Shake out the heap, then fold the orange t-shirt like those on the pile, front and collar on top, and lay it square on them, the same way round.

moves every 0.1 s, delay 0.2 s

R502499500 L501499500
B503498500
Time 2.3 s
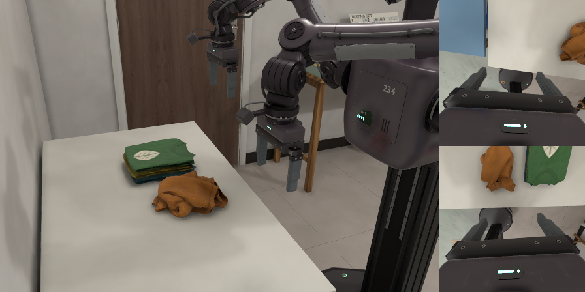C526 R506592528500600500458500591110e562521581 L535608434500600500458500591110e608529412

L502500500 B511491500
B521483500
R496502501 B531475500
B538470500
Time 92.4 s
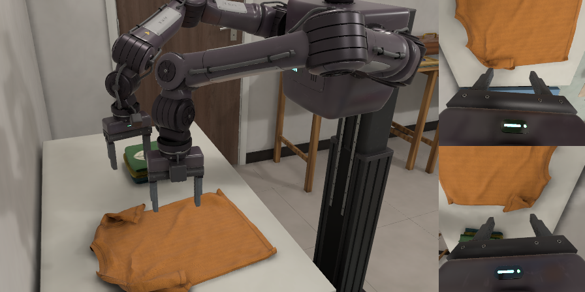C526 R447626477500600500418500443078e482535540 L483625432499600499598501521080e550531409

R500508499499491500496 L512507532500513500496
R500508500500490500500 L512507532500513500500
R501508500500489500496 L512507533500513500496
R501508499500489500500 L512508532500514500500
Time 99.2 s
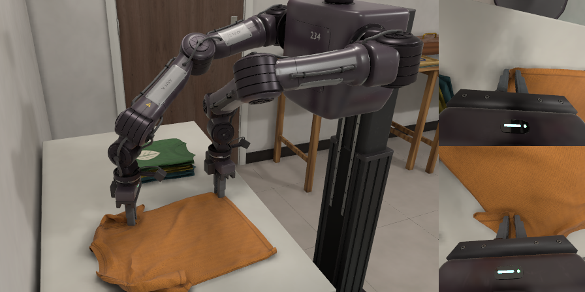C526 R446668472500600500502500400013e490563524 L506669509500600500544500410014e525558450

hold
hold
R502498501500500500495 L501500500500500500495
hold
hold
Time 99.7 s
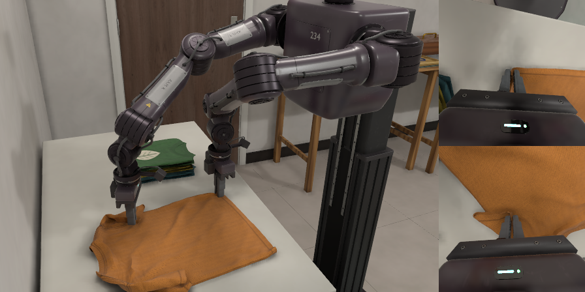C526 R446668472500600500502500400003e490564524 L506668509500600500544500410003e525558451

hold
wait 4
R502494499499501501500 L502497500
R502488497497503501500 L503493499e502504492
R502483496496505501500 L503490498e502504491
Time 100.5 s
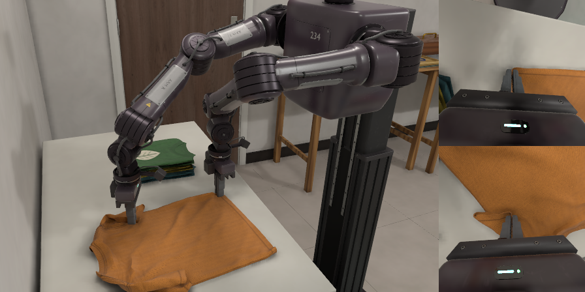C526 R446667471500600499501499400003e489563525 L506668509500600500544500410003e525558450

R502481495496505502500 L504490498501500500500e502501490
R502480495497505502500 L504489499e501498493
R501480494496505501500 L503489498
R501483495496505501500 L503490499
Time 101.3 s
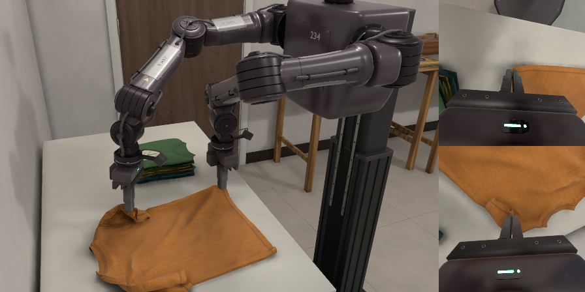C526 R446653467495599490488489401003e483554534 L508661508500600500544500410003e526557445

hold
hold
R502495495498503501500 L503496498
R503491490497505502500 L505492494
R503490487496506502500 L505491492
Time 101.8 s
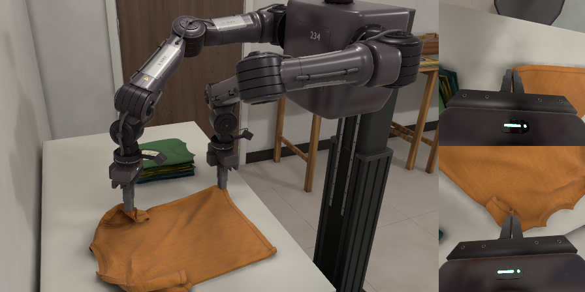C526 R446653467495599490488489401003e483553534 L508661507500600500544500410003e526556445

R504491485495507502500 L506491491
R504493484495507502500 L507492490
R504494483494508501500 L507493490
R506495482494508501500 L507495488
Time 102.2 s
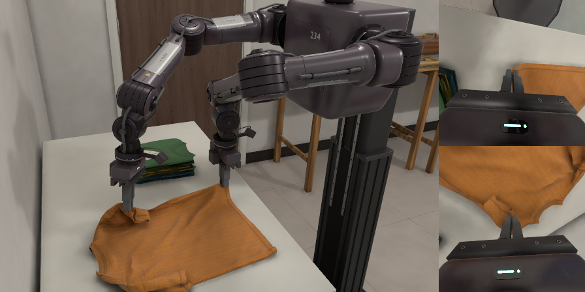C526 R447649460490598483478481404003e483553535 L510657503500600500544500410003e528554440

R506497482493509501500 L507498487
R506501481492510501500 L508500487
R506506482492511500500 L508502487
R507510482491511500500 L508504486
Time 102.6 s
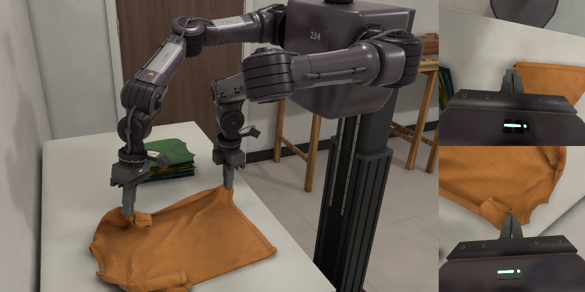C526 R449648453487596476467473410003e483555535 L513656498500600500544500410003e530553434

R506512483492509500500 L508505486
R506513485494506500500 L507506488
R507513487497504500500 L506506490
R506513490 L506507491
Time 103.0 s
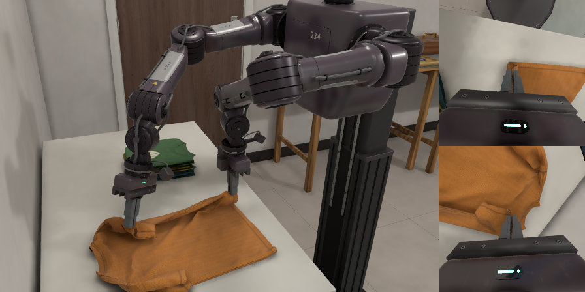C526 R451653445483593467454463419003e484562534 L516658492500600500544500410003e532554429

R505512491 L505509492
R505512493 L504510493
R504511495 L503510495
R504510496 L502509497
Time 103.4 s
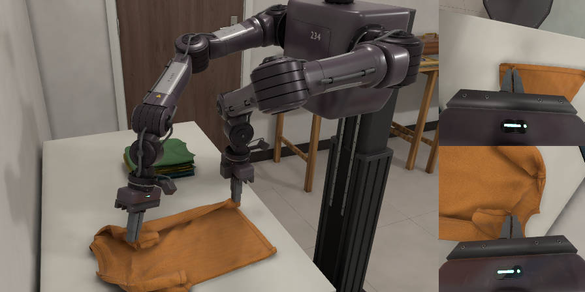C526 R453659440483592466452462421003e488566529 L518661488500600500544500410003e534555426

R503509497 L502508497
hold
hold
R501499501 L501499501
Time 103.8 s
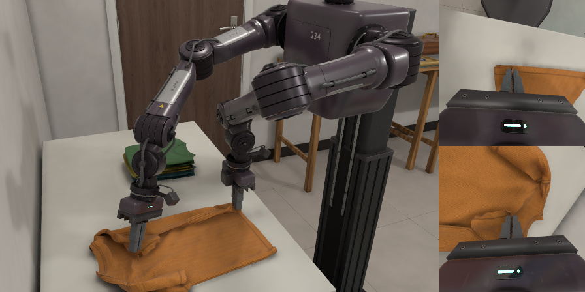C526 R454664438483592466452462421003e490569526 L518665487500600500544500410003e534557426

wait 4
L501500501
R500499501
hold
hold
hold
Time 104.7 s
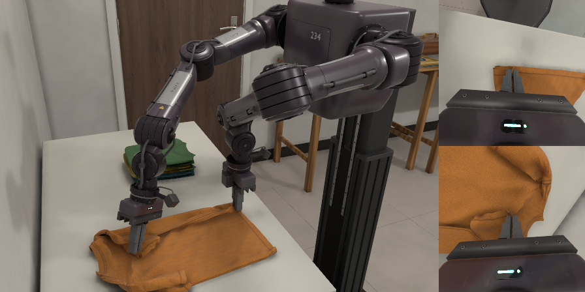C526 R454664437483592466452462421003e490569526 L518665487500600500544500410003e534557426

R502499499
R502500496499500500500
R502500494
R502499494
R502499494
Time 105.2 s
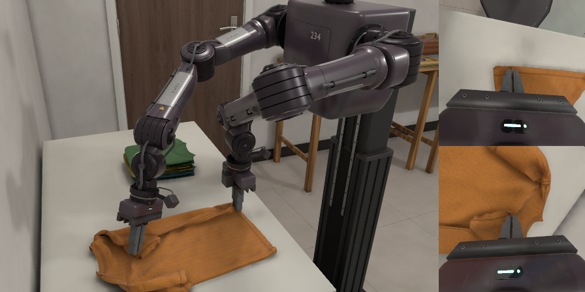C526 R454664436483592465452462421003e492569524 L518665487500600500544500410003e534557426

R502500495
R502499498
hold
hold
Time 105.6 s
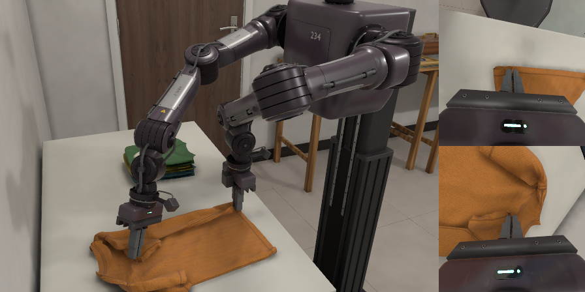C526 R455664433483592465452461421003e494570521 L518665487500600500544500410003e534557426

hold
R501499501500500500510 L500500501500500500510
R501499501500500500509 L500500501500500500508
hold
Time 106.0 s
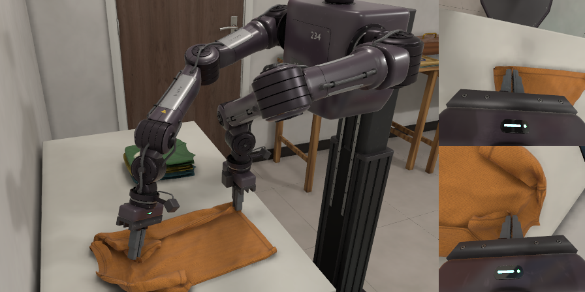C526 R455664433483592465452461421003e494570521 L518665487500600500544500410003e534557426

hold
hold
hold
R502499502500500500511 L501499501499500500512
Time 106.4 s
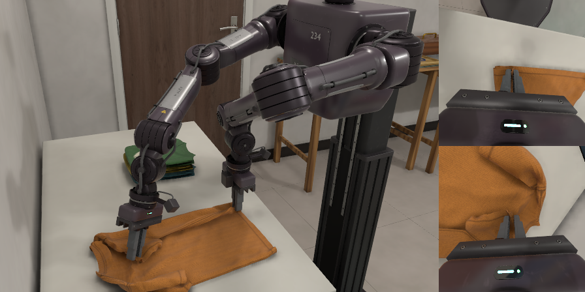C526 R454664433483592465452462421012e494570521 L518665487500600501544500410011e534558426

hold
L501499500500500500500
hold
R501499501
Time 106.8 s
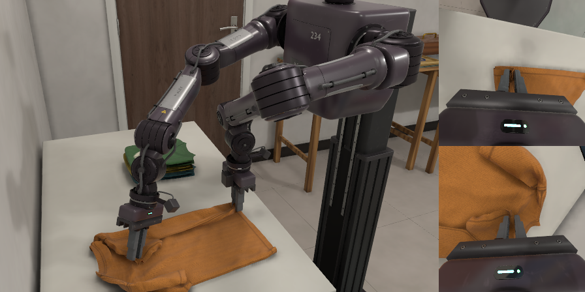C526 R455664433483592465452462421014e494570521 L518665487500600500544500410015e534557426

hold
R501499501499500500511 L501500501500500500511
hold
R501499502500500500500
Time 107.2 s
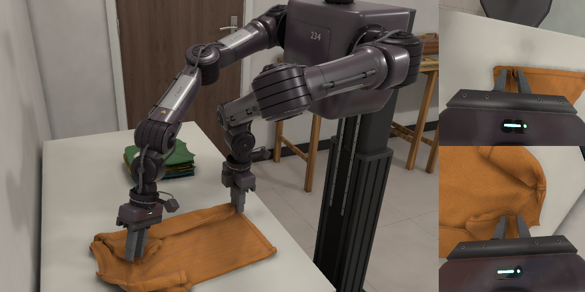C526 R455664433483592465452461421029e494570521 L518665487500600500544500410030e534557426

hold
hold
R503491502 L501488500
R504483502500500500504 L501477499500500500505e501484497
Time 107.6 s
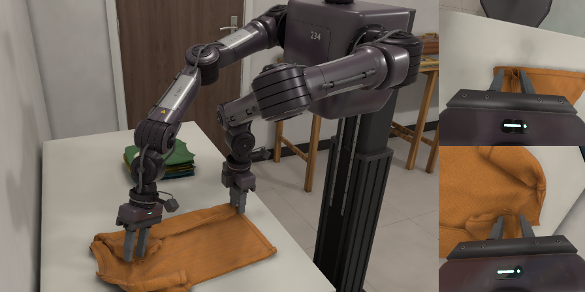C526 R454664433483592465452461421034e494570521 L518666487500600500544500410034e534558426

R504478503 L502472498
R505478503500500500507 L503472497500500500507
R505477503 L503474493500499500500
R506476504500500500503 L503475489500498500509
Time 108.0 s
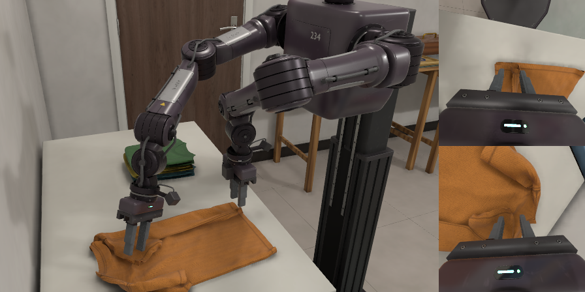C526 R456657434483592465452461421034e490565525 L519656486500600500544500410034e535550423

R505474507502501499500e495483504 L503476481500497500500
R504473511503502497503e496480503 L502476474500495500507
R504472516505503495500e497481503 L501476465499492500500
R504472521508505494500e500484501 L499478459499490500500
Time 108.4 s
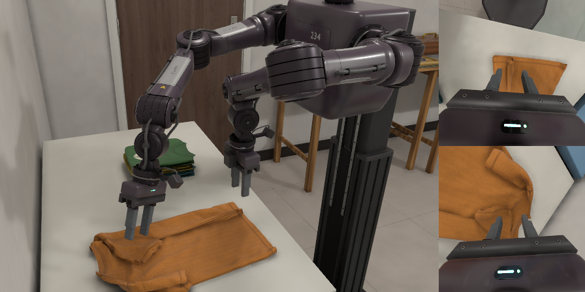C526 R457647436484593467451463421045e486557528 L520645479500600501547500412045e542543415

R504473525510506493500 L497480455500489500500
R504475528510506493505 L495482453500489500504
R505478528509506493500 L492485455500489500500e531490480
R507483528508505494500e499483503 L490490458500489500500
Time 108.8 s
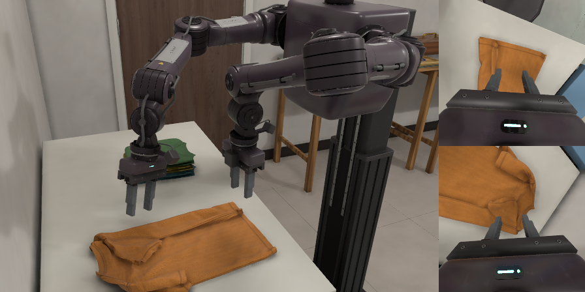C526 R458635445490597479442477422050e485550530 L519635460500600500560500420049e557537402

R509487527506504496500e499481504 L486494464499491500500
R511490526505504497505e498483507 L483497470499492500500
R514493525505503497500e498485509 L480499472499493500500
R517493524504503498500e498485510 L478499473500494500500
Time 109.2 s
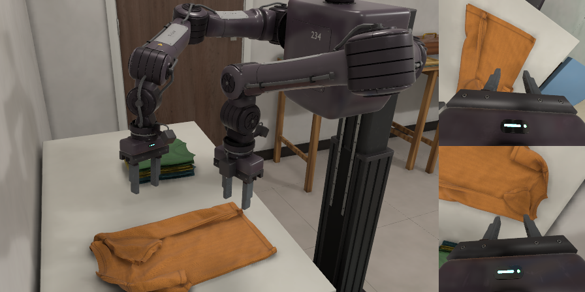C526 R462628456496599490435490425055e484542534 L513632442500600500572500430049e566535397

R518494523503503499500e498484512 L476499475500495500500
R519495523503502498504e499483512 L475500477499495500500
R519496523503502498500e499487511 L474500479499495500500
R518497521502502499500e499490511 L475499481500496500500
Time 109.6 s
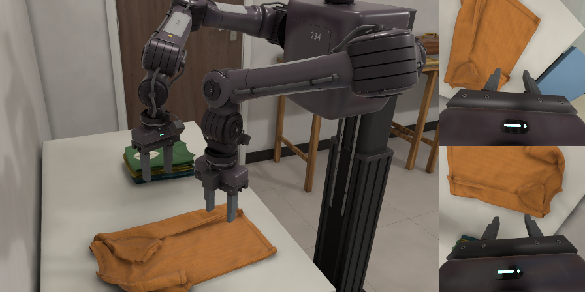C526 R469625466499600496431496427059e483534540 L503632430500600500578500437049e564536398

R517498519502501500500e499493510 L476499483500497501500
R516498516 L480499487499497501500
R510499509501501500500 L489499493
L497499499
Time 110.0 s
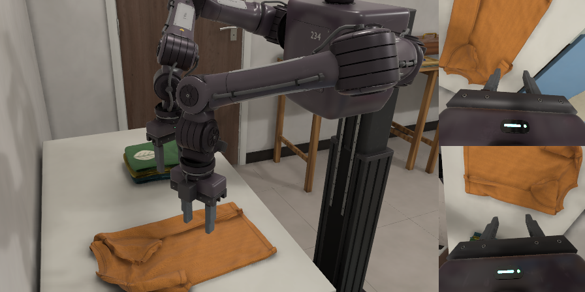C526 R476624475500600500430499429059e482530546 L492632421500600500581500442049e558536401

R501499501
L501499501
R502500501500499500500
R508502499499496499500 L499499501500503500500
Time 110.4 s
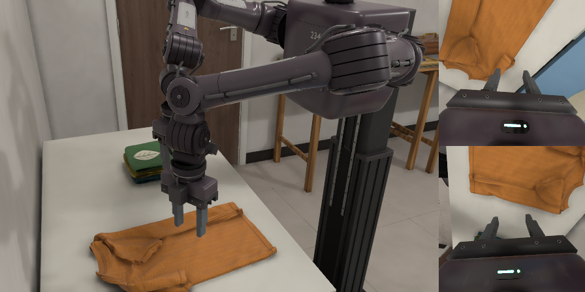C526 R478624476500600500429500429059e482530546 L490632420500600500582500443049e557536402

R516504496499494499500 L497499500500506500500
R520505494499492500500 L497500499500508500500
R522505494498491500497 L497500498500508500500
R524506493498490499500 L496501498500509500500
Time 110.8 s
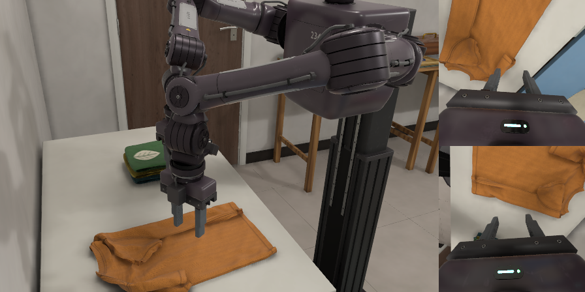C526 R482626475500600499434500425059e482531545 L489632419500600500578500438049e557536402

R525507492498490499500 L496501499500509500497
R525507492498489500500 L496502499500509500500
R526508491498488500493 L496502499500509500500
R527509490499488499500 L496503499500509500500
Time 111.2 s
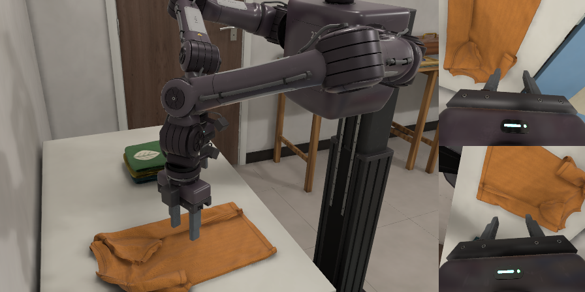C526 R494629471501600497448498414056e483533542 L486633418500600500568500426049e555536404

R527509490499487500500 L496504499500509500500
R526509490498487500500e506503484 L496505498500509500497
R526509490498487500496e507503483 L496505499499509501496
R525509489499487500500e508504481 L497505499499508501500
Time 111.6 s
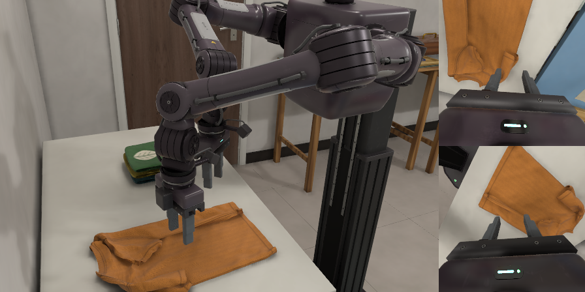C526 R504633466502600495464497407051e485535535 L484635417500600501558500419043e552537405

R525510489499486500500 L497506499500507500500
R524511489499486501500 L497508499500506500500
R523511488499486501496 L498508500500506500497
R523510487498485502500 L499508500500505500500
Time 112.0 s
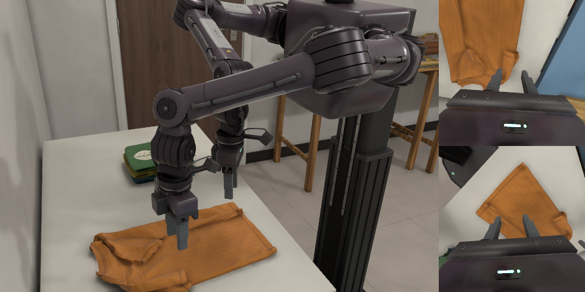C526 R515638461503600494484495401047e489537526 L483638416500600500548500412042e551538407

R523509487498484502500 L499509500500504500500
R523509486498484503500 L499509501500503500500
R521509486497484504496 L499509501500502500497
R520509487497484504500 L500509501500502500500
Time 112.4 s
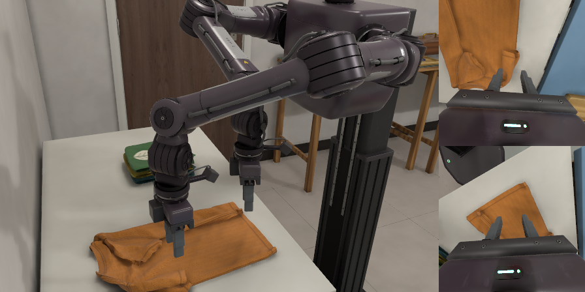C526 R525642454502600493508493401043e495539517 L482642415500600500541500409039e549540408

R518509487497485503500 L500509501
R516510489498487503500 L500512502
R512509491498490503500e508516490 L501513501
R507505495e499525498 L501508501
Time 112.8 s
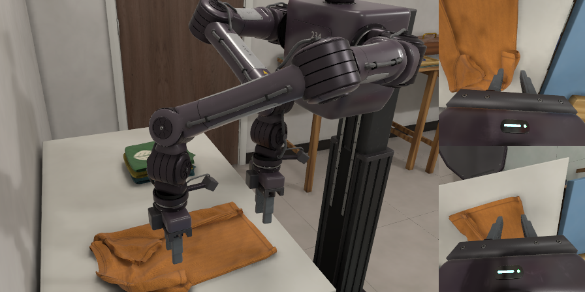C526 R534647448499599489532490406039e502540509 L481647415500600501539500408036e547543409

R503501499499499500500e491530506 L500502502499500501497
Re491532508 L501499502499500500497
Re493530508 L501498501500500500500
Re497530506
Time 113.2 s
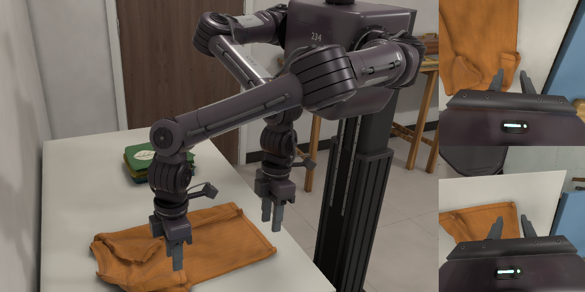C526 R536649446498599488539490408039e500553511 L481650415500600500539500408036e547544409

Re499531506
R501501501500500501497e501529506 L501500501
R502506499500498501500e504515500 L501507501
R504512497499497501500e506505495 L501514501
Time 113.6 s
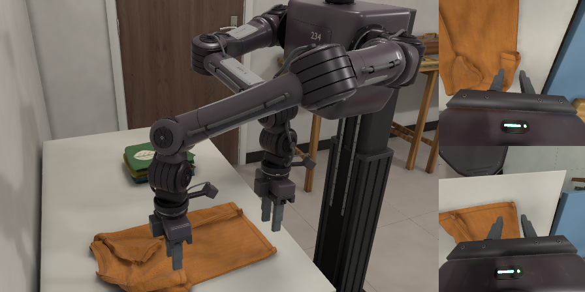C526 R536649446497599488539490408039e499566514 L481650415500600500539500408033e547544409

R504516497 L501514501
R503518498 L501512501
R502520499 L501511502e497514502
R501519500 L501508502e497513501
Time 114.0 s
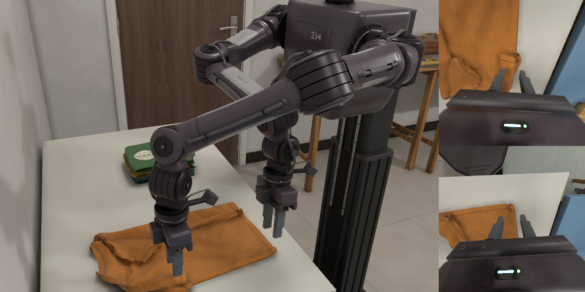C526 R538655444497599487541490409036e501569512 L481656415500600500539500408033e546548409

R501511501 L501504501
hold
hold
hold
